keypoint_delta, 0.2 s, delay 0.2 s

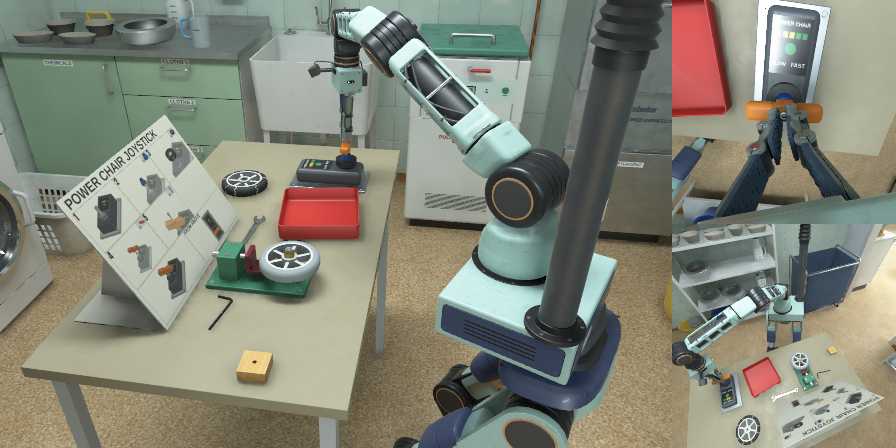R 18 567 1393, -1 100 -1, -20 0 98, 8. Base. Camera 712, -1 52 85, 100 2 0

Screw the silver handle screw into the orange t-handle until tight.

R500500500483500511517500489 B500500500
